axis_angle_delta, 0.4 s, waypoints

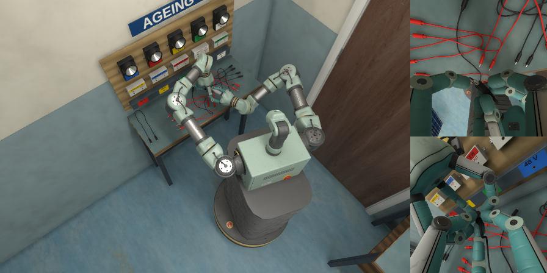R 556 119 959, 76 65 -3, 18 -25 -95, 7, tips 0 -11 147, 10 6 147, -9 6 147. L 569 138 953, 0 0 -100, 59 -81 0, 32, tips 0 23 133, 19 -11 132, -23 -13 133. Base. Camera -376 402 2298, 44 -11 -89, -31 -95 -3

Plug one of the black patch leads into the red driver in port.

right position: 0.0 0.0 0.0; rotation: 0.53 0.85 -0.05 0.2; gripper: 0.0; thumb: 0.0 1.0 -0.5; index: -1.1 -0.7 -0.6; middle: 1.0 -0.7 -0.6
left position: 1.0 1.0 1.7; rotation: -0.09 0.15 -0.98 0.2; gripper: 3.0; thumb: 0.0 0.0 0.0; index: 0.0 0.0 0.0; middle: 0.3 0.2 0.0
base: 0.0 0.0 0.0
